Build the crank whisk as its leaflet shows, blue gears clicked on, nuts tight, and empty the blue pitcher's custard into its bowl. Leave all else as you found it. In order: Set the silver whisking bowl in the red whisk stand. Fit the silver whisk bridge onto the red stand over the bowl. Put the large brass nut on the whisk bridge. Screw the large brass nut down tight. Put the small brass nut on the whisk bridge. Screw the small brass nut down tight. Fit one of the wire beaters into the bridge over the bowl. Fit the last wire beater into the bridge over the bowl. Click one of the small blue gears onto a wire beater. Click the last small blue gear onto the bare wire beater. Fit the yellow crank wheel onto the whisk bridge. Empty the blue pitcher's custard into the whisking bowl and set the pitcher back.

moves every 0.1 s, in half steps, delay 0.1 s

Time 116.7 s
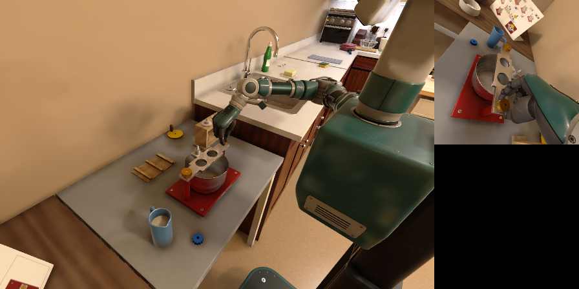C535 R521618422500600500421500439005t504532625i527559625m507545569r490542562l478541556e619570448

Rt513514495i493489495
Rt513515495i494488495
Rt512516495i495487495
hold
Rt505501499i498501500
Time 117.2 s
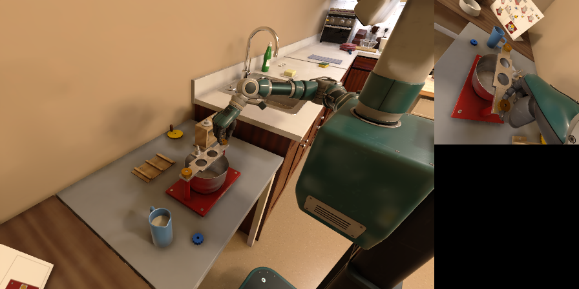C535 R521619422500600500421500439012t512528625i517564625m507545569r490542562l478541556e619570448

Rt503498499i500504500
Rt502496499i499505500
Rt498497500i501503500
Rt491499500i508501500
Rt485504500i514496500
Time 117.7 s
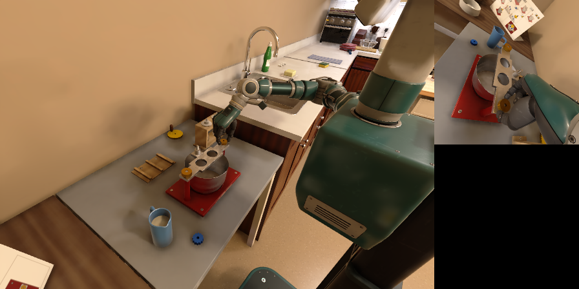C535 R521619422501600500421500439018t517524624i515569625m507545569r490542562l478541556e619570448

Rt484508500i515493500
Rt491509500i509492500
Rt501511500i500490499
Rt509514499i493487497
Rt512515498i492486495
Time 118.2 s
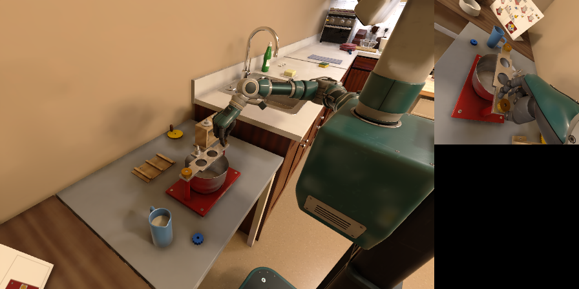C535 R521619422501600500421500439005t500532624i531560625m507545569r490542562l478541556e619570448

Rt513510499i494490496
Rt513510498i494491496
Rt514510497
Rt514512496i494490495
Rt513514496i493490495
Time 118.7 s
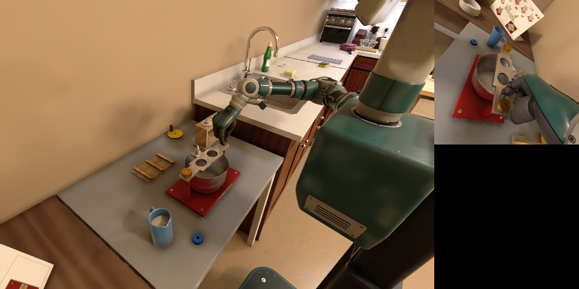C535 R521619422501600500421500439006t504531625i527559625m507545569r490542562l478541556e619570448

Rt513515495i493489495
Rt512516495i494488495
Rt511517494
hold
Rt502499499i498502500
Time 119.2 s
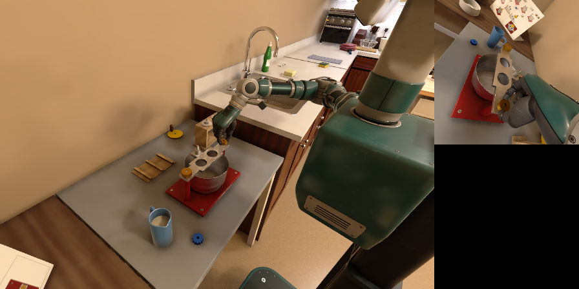C535 R521619422501600500421500439012t515528625i517564625m507545569r490542562l478541556e619570448

Rt501496500i498505500
Rt500496500i499505500
Rt495498500i505503500
Rt488502500i512499500
Rt484506500i515494500
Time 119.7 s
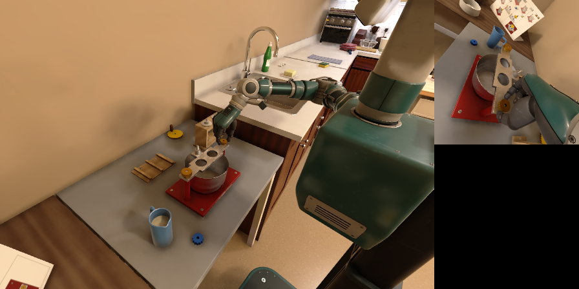C535 R521619422500600500421500439018t515524624i516569625m507545569r490542562l478541556e619570448

Rt487509500i511492500
R500500497t496510500i503491499
Rt506513499i496488497
Rt511515498i492486496
Rt514510499i494490497
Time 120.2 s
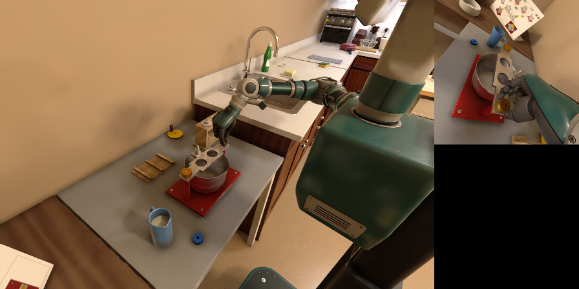C535 R521619422501600500421500439003t500534625i530558624m507545569r490542562l478541556e619570448

hold
Rt513510498i494490496
Rt513511497i493490495
Rt514512496
Rt515514495i494489495
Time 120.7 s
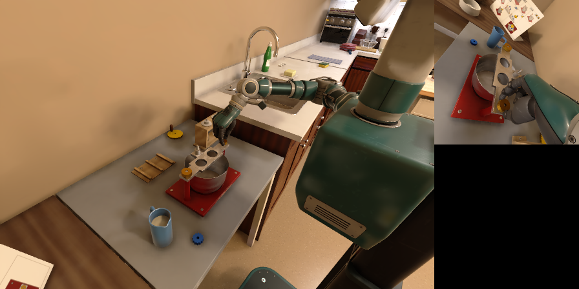C535 R521619422501600500421500439007t504531625i525560625m507545569r490542562l478541556e619570448

Rt514515495i494488495
Rt513516495
hold
Rt503501499i498501500
Rt502497499i499504500
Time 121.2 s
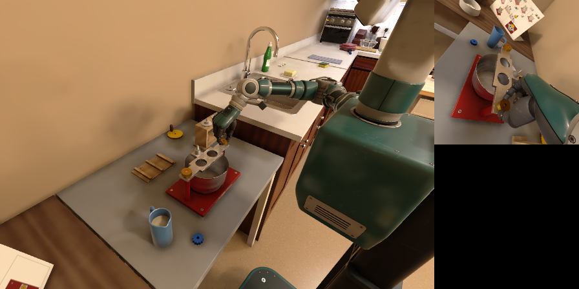C535 R521619422500600500421500439012t516528625i516565625m507545569r490542562l478541556e619571448

Rt501496499i499505500
Rt497497500i502503500
Rt490500500i509500500
Rt484505500i514495500
Rt485508500i514493500
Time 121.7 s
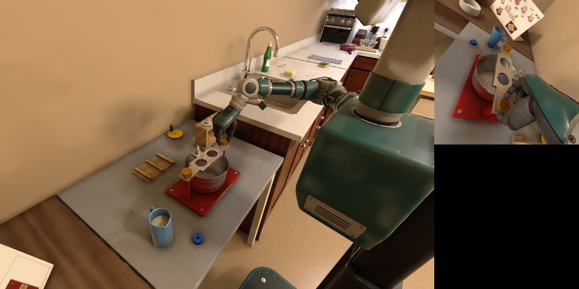C535 R521619422501600500421500439018t513524624i519569625m507545569r490542562l478541556e619570448

Rt492509500i507492500
Rt503511499i499489498
Rt510514498i493486496
Rt512515498i492486495
Rt513510499i494491496
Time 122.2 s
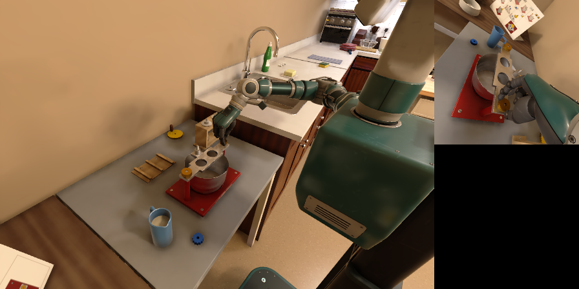C535 R521619422501600500421500439002t501534624i530557624m507545569r490542562l478541556e619570448

Ri494491496
Rt514510498i493491496
Rt514512496
Rt514513495i493489495
Rt514515495
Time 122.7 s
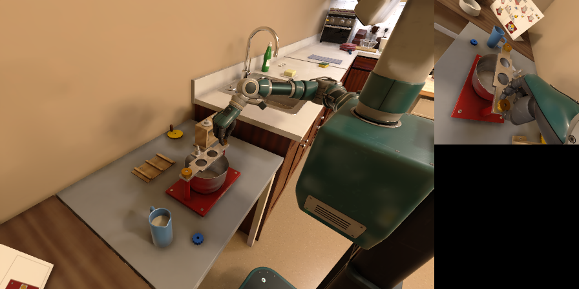C535 R521619422501600500421500439008t505530625i524561625m507545569r490542562l478541556e619570448

Ri495487495
Rt510517495
Rt509517494
Rt503499499i498503500
Rt502496499i499505500
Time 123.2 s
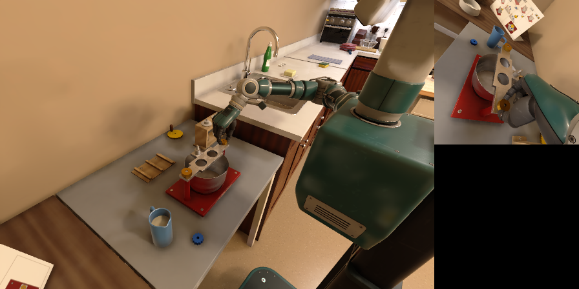C535 R521619422500600500421500439012t515528625i516564625m507545569r490542562l478541556e619570448

Rt499496500i500505500
Rt493498500i507502500
Rt486502500i513498500
Rt484507500i515493500
Rt489509500i510492500
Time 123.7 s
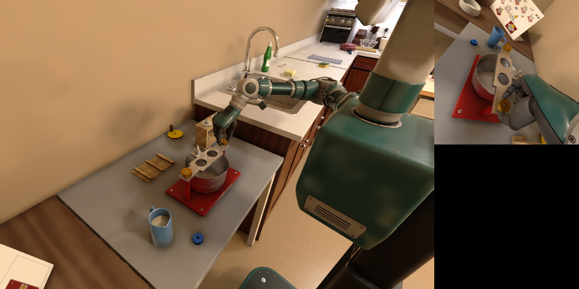C535 R521619422501600500421500439018t509525624i522569625m507545569r490542562l478541556e619570448

Rt499511500i502490499
Rt508513499i494487497
Rt512515498i492486495
Rt513510499i494490497
Rt513510498i494491496
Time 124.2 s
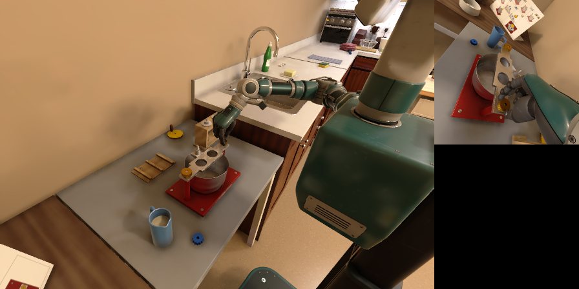C535 R522619422501600500421500439003t501534625i529558624m507545569r490542562l478541556e619570448

Rt514510498i494491496
Rt513512497i493490495
Rt513513496i493490495
Rt513515495
Rt513516494i495487495
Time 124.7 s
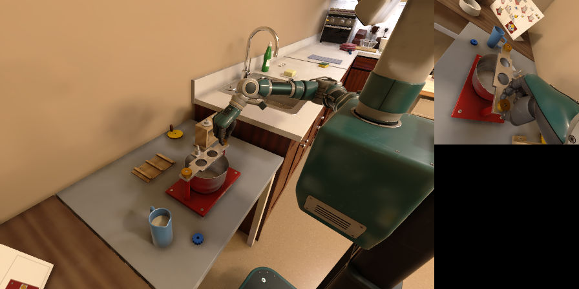C535 R521619422501600500421500439010t507529625i523562625m507545569r490542562l478541556e619570448

Ri496486495
Rt509518494
Rt503500500i498502500
Rt501497499i499505500
Rt500496500i499505500
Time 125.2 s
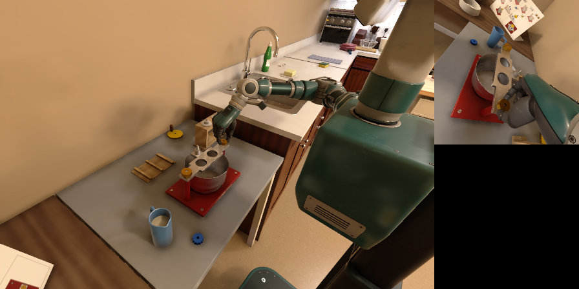C535 R521619422500600500421500439013t517528625i515565625m507545569r490542562l478541556e619571448

Rt496498500i504503500
Rt489501500i511499500
Rt484505500i515495500
Rt485508500i513493500
R500500497t494509499i505492499
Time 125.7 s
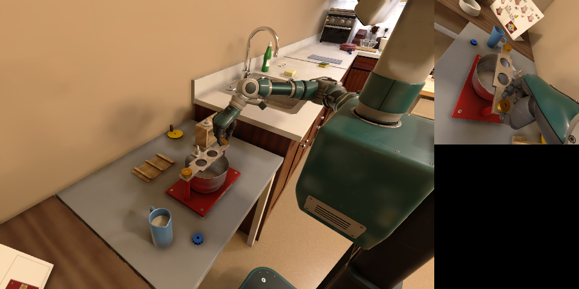C535 R521619422501600500421500439015t506526624i526567625m507545569r490542562l478541556e619570448

Rt505512499i497488498
Rt511515498i492485496
Rt514510499
Ri494490496
Rt514510498i494490496
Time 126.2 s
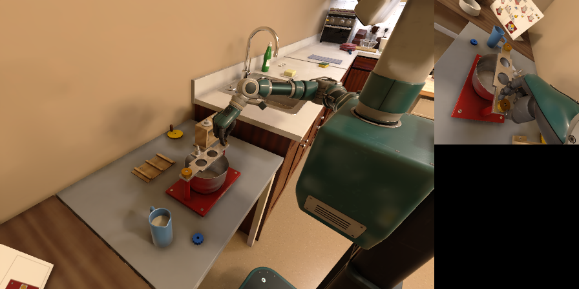C535 R521619422501600500421500439003t501534624i529558625m507545569r490542562l478541556e619570448

Ri493490495
Rt514513496i493490495
Rt514514496i494489495
Rt513515495i494488495
Rt512516495
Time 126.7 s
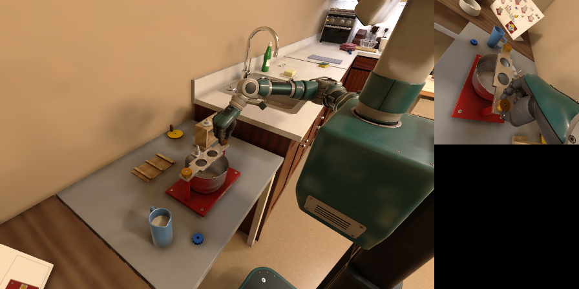C535 R521619422501600500421500439010t508529625i523563625m507545569r490542562l478541556e619571448

Rt510517494i497485495
Rt503501499i497501500
Rt501498499i498503500
Rt500496500i499505500
Rt498497500i502503500
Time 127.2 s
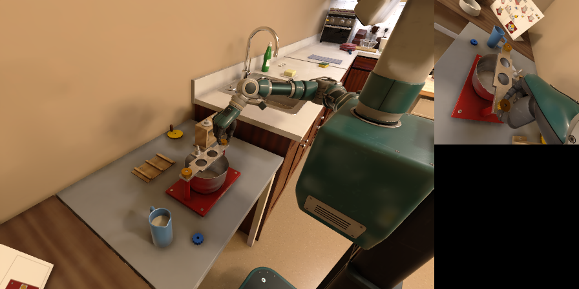C535 R521619422501600500421500439014t517527624i515566625m507545569r490542562l478541556e619571448

Rt491499500i508501500
Rt485504500i513496500
Rt484508500i514493500
Rt491509500i509492500
Rt501511499i500490498
